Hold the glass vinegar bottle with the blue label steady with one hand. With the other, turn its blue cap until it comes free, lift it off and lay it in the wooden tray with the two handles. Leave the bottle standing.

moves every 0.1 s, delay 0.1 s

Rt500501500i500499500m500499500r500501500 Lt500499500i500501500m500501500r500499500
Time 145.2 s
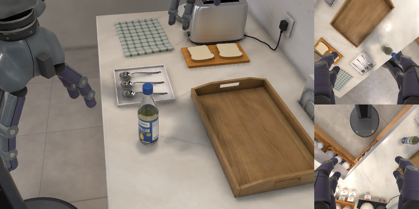C542 R454600351500600500558500581151t522413676i522587676m478587676r478413676e367553291 L530605469500600500442500419151t522588676i522412676m478412676r478588676e435557513

R501503502501501500500t500509500i500491500m500491500r500509500 L499500499t500491500i500509500m500509500r500491500
R503508505502502500500t500512500i500488500m500488500r500512500 L497501498500501500500t500488500i500512500m500512500r500488500
R508518511505504499500t500511500i500489500m500489500r500511500 L493503495500504500500t500489500i500511500m500511500r500489500
R513528518508506498500t500507499i500490499m500490499r500510499 L489505493500506500500t500493500i500511500m500511500r500489500
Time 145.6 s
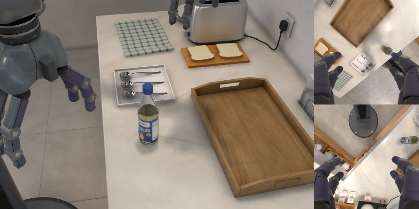C542 R456604354501600504561497579131t522425676i522575676m478575676r478425676e368555290 L529606468500600500440500420132t522576676i522424676m478424676r478576676e434557514

R516537524511508498500t500505500i500489500m500489500r500511500e511511496 L485507490501508500500t500495500i500511500m500511500r500489500
R519544529513510499500t500505500i500489500m500489500r500511500e513513496 L482509487501510500500t500495500i500511500m500511500r500489500
R521547531514511499500t500507500i500495500m500495500r500505500e516517495 L478511484501513500500t500494500i500511500m500511500r500489500
R521548532515512499500t500508500i500496500m500496500r500504500e517521494 L475513482501515500500t500493500i500511500m500511500r500489500
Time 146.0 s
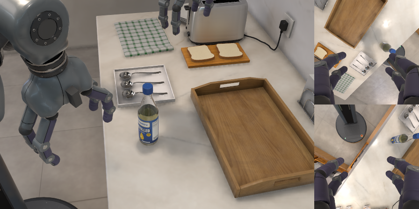C542 R464622366503598521571483568112t522432676i522563676m478563676r478437676e375560289 L521610463501600501428501430111t522568676i522438676m478438676r478562676e431559516

R521547532517513500500t500508500i500496500m500496500r500504500e516523494 L474515481501516500500t500492500i500511500m500511500r500489500
R520548531518513500500t500500501i500492500m500492500r500508500e517525494 L474516481501518501500t500491500i500511500m500511500r500489500
R520547531518513501500t500510501i500477499m500477499r500523499e517527494 L476517481501519501500t500491500i500505500m500505500r500495500
R520547532519513502500t500501500i500499500m500499500r500501500e518530495 L477518482501520501500t500491500i500504500m500504500r500496500
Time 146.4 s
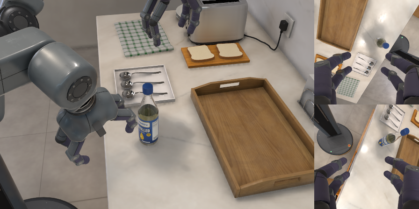C542 R474642381508590543583470547095t522439677i522553676m478553676r478447676e383571287 L510617455501600503412503452088t522557676i522450676m478450676r478550676e428562520

R520547531520513503500t500501499i500507500m500507500r500493500e519535496 L479519484501521501500t500491500
R520545531521513504500e518539496 L481520485501521501500t500500499i500507499m500507499r500493499
R519544531523513505500e517545496 L483521485501522501500t500490499i500521497m500521497r500479497
R517543531524513506500 L485522487502523501500t500496500i500505500m500505500r500495500
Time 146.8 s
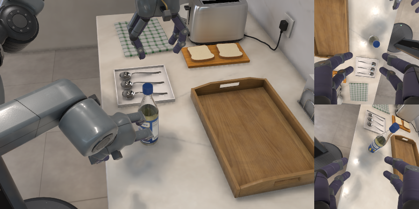C542 R482661396513574567592466520100t522440676i522559676m478559676r478441676e392587286 L502626448502600505402503483072t522550676i522459675m478459675r478541675e428566522

R516540528524512508500 L489522489501521501500t500498500i500494501m500494501r500506501
R514535526524511509500e510561501 L493520492501519501500i500488501m500488501
R512531524524510509500e506559504 L496517494501517501500r500507500
R510527522523509509500 L498515496501514501500
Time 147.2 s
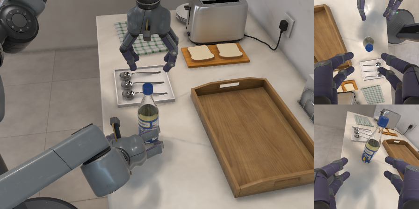C542 R488676408517549586597476495100t522440676i522559676m478559676r478441676e397613287 L498635444502600506401502513075t522548676i522453676m478453676r478546676e431571524

R509524520523508510500 L498513497501512501500i500499500m500499500
R506519516522506510500 L499511498501511501500
R504514513519504509500 L500509498501509500500
R503509509514503506500e491543513 L501506499501506500500
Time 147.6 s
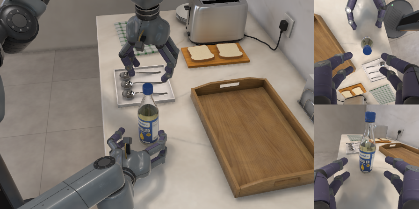C542 R492683416519523595598495481100t522440676i522559676m478559676r478441676e395639292 L498640443503600508404500529076t522548676i522452676m478452676r478547676e434573524

R501505506509502504500e492531510 L500504500500504500500
R500502502e495516505
R500500500501500500500
hold
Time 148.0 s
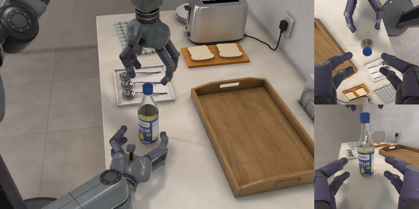C542 R492684418520516597598500480100t522440676i522559676m478559676r478441676e392648295 L498641443503600507405500533076t522548676i522452676m478452676r478547676e434573524

hold
R500499505t500505500i500497500m500497500r500503500 L500502500t500497500i500503500m500503500r500497500
R501497511t500506500i500495500m500495500r500505500e502504505 L499504500t500489500i500511500m500511500r500489500
R502496519e505508511 L498508500t500493499i500511499m500511499r500489499
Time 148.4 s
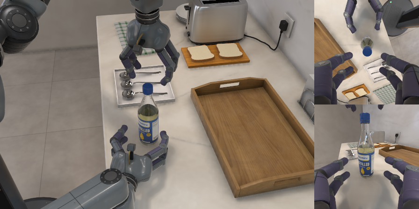C542 R492684420520515597598500480094t522444676i522557676m478557676r478443676e393648296 L498642443503600508405500532068t522544676i522456676m478456676r478544676e434573524

R504496525t500501500i500496500m500496500r500504500 L499511500t500498500i500502500m500502500r500498500
R505496528t500510499i500484499m500484499r500516499 L500512500t500498500i500502500m500502500r500498500
R505498527t500498500i500497500m500497500r500503500 L500512501t500487498i500517497m500517497r500483497
R505499522t500499500i500503500m500503500r500497500 L500510500t500498500i500503500m500503500r500497500
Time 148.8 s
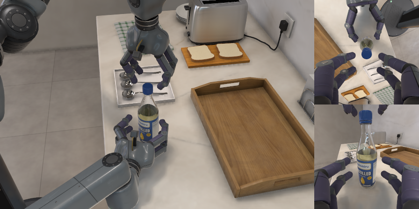C542 R495683431520516597598500480077t522450676i522546676m478546676r478454676e398650302 L498647443503600508405500532051t522536675i522465675m478465675r478535675e434573524

R503499517 L500507499t500494500i500509499m500509499r500491499
R501500511 L499504499t500504502i500493502m500493502r500507502
R501500506 L499502500
Li500494501m500494501
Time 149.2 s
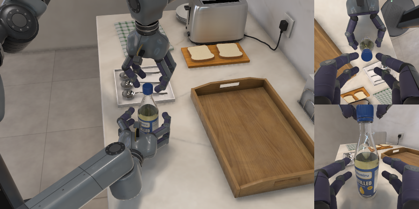C542 R496683437520516597598500480087t522447676i522553676m478553676r478447676e400650306 L498649443503600508405500532050t522535676i522466676m478466676r478534676e434574524

L500500500t500501500
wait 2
Rt500509500i500492500m500492500r500508500 Lt500491500i500509500m500509500r500491500
Rt500512500i500488500m500488500r500512500 Lt500487500i500512500m500512500r500488500
Rt500512500i500488500m500488500r500512500 Lt500487500i500512500m500512500r500487500
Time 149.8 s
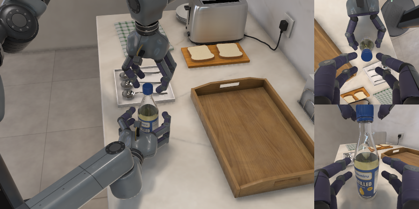C542 R496682437520516597598500480074t522454676i522547676m478547676r478453676e400650306 L498649443503600508405500532039t522528676i522470676m478470676r478529676e434574524

Rt500512500i500488500m500488500r500512500 Lt500488500i500512500m500512500r500487500
Rt500510500i500488500m500488500r500512500 Lt500499500i500505500m500505500r500494500
Rt500507498i500489498m500489498r500510498 Li500500499m500506499r500494499
R500500500t500517495i500474493m500474493r500525493 Lt500491497i500510497m500507498r500493497
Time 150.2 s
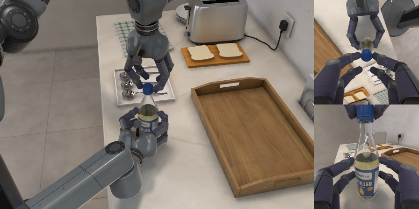C542 R496682437520516597598500480060t522461676i522540677m478540677r478460676e400650306 L498649443503600507405500532029t522524677i522476677m478480676r478519676e434574524

Rt500528490i500460485m500460485r500540485 Lt500479493i500524491m500521491r500479491
Ri500460485m500460485 Lt500471487i500537482m500532483r500468483
Lt500470486i500542479m500530483r500470483
Rm500460486 Lt500472487i500541480m500523487r500477487
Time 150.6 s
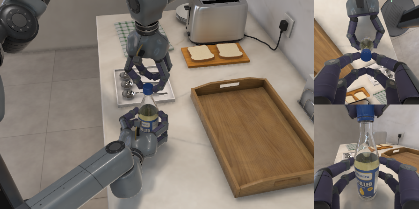C542 R496682437520516597598500480057t522463675i522539676m478539676r478462675e401650306 L498649443503600508405500533024t522520676i522476676m478493671r478506671e434574524

Lt500474488i500539482m500521489r500479489
L499500500500497500500i500537482m500520489r500480489
L498500500500492500500t500475489i500536483m500519490r500481490
L497499500500484500500i500536484
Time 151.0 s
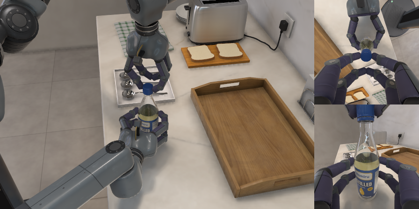C542 R496682437520516597598500480057t522463675i522539676m478539676r478462675e401650306 L497649443502600508404500528025t522520676i522476676m478493671r478506671e434573524

L496499500500476500500t501476489i500535484r500482490
L495500500500468500500m500518491r500482491
L493500499500461500500e495485494
L492499498500454500500i500534485
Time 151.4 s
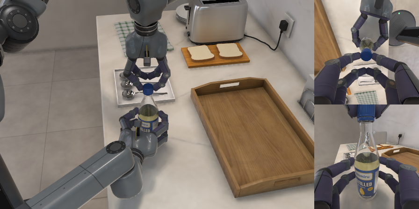C542 R496682437519516597598500481057t522463675i522539676m478539676r478462675e401650306 L495649443499600508401500483024t521520676i522477676m478493671r478506671e433569522

L492499496500450500500
L494499495500447500500
L495499494500446500500e493480490
L496499492500445500500e492478488
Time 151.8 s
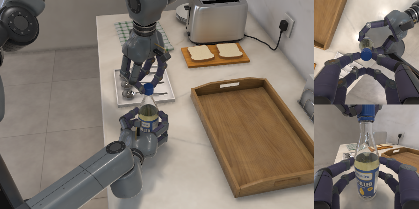C542 R496682437520516597598501480057t522463675i522539676m478539676r478462675e401650306 L492649441493600505441500419024t522520676i522477676m478493671r478506671e431562518

L497499491500445500500e491478487
L499499491499445499500e489478486
L501499491499445499500e488477484
L503499492500445500500
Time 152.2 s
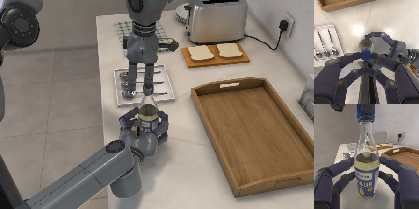C542 R496682437520516597598501480057t522463675i522539676m478539676r478462675e401650306 L491649437492600498520500402024t522520676i522477676m478493671r478506671e427552512

L504499492500445500500
L506499493500446499500e487475478
L507498495500448499500
L507498497500450500500e492486485
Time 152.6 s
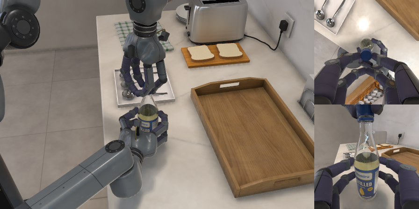C542 R495682437520516597598500480057t522463675i522539676m478539676r478462675e401649306 L493649433496600494584500446024t522520676i522477676m478492671r478506671e423541502

L508498498500450500500e496496496
L509498500500450499500e497500500
L508498502500451499500e497500501
L507498503500452500500e498500501
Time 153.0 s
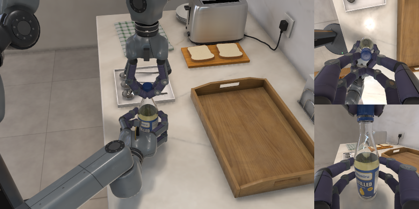C542 R496682437520516597598500480057t522463675i522539676m478539676r478462675e401650305 L497649433502600492598500517024t522520676i522477676m478492671r478506671e422540501

L506498504500453500500e499500501
L506498505500453500500e499500500
L505498506500453500500e499500500
L504498507500452500500e500500500
